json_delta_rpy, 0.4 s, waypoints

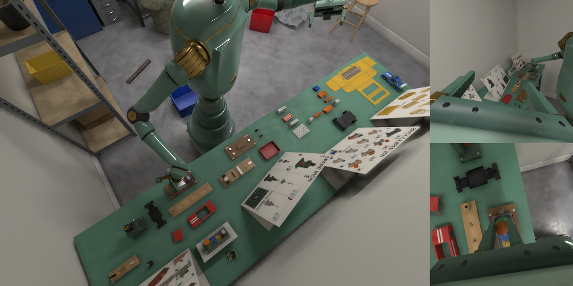R 143 -653 81, -15 -35 -93, -90 44 -2, 25. L 437 248 520, 17 -98 -7, -93 -14 -34, 110. Base. Camera 398 -698 1092, -17 34 -93, 87 49 2

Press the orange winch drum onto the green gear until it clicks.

{"right": {"position": {"x": 0.1, "y": 0.0, "z": -11.1}, "grip": 0.13}, "left": {"position": {"x": 0.0, "y": 0.2, "z": -0.1}}, "base": {"forward": 0.0, "left": 0.2, "turn_left": 0.0}}
